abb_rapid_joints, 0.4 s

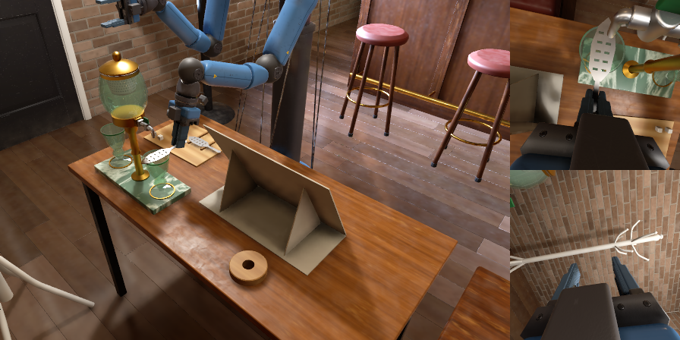R joints 5 7 132 16 -50 -100, 620 -212 1209, 99 13 0, 0 0 100, 62. L joints -5 26 83 -2 -90 5, 659 169 904, 33 1 -94, 1 -100 0, 11. Torso joints 686. Base. Camera 1250 1024 1551, -60 -54 -59, -68 73 2
T_ROB_R: MoveAbsJ [4.5,7.3,131.6,15.7,-50.1,-100.1], vmax, fine, tool0;
T_ROB_R: g_MoveTo 61.8;
T_ROB_L: MoveAbsJ [-5.4,26.5,83.3,-2.2,-90.4,5.5], vmax, fine, tool0;
T_ROB_L: g_MoveTo 11.0;
Set_torso [686.0];
Set_base [0.0,0.0,0.0];

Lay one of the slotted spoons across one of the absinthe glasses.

T_ROB_L: MoveAbsJ [-5.4,26.6,83.1,-2.2,-90.3,5.4], vmax, fine, tool0;
T_ROB_L: g_MoveTo 36.0;
Set_base [0.0,-0.1,0.0];
